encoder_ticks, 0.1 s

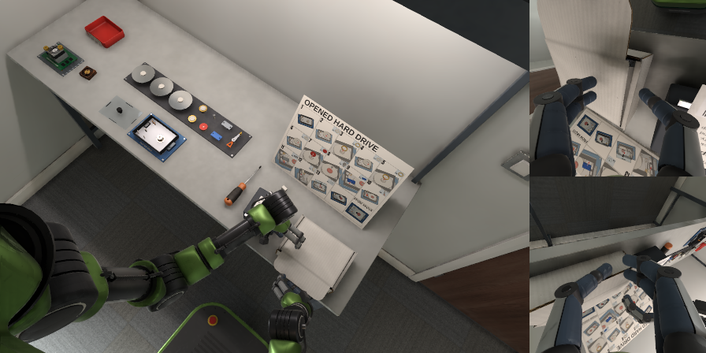R joints -32 -22 108 -24 -66 -52, 392 -33 937, 41 55 -73, -30 84 46, 14, tips 0 -16 146, 12 15 146, -12 15 147. L joints -17 8 87 -9 -96 -69, 506 41 950, 8 -51 -86, -6 86 -52, 59, tips 0 39 145, 12 -37 146, -12 -38 146. Torso joints 813. Base. Camera 205 -35 2034, 35 23 -91, 62 -78 5
1683,1801,3279,1776,1301,1459,14,0,-16,146,12,15,146,-12,15,147,1855,2133,3039,1944,956,1267,59,0,39,145,12,-37,146,-12,-38,146,813,0,0,2048

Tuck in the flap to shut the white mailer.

1682,1802,3275,1776,1301,1458,15,0,-16,145,12,15,146,-12,15,146,1855,2133,3039,1944,956,1267,60,0,39,145,12,-37,146,-12,-38,146,813,0,0,2048
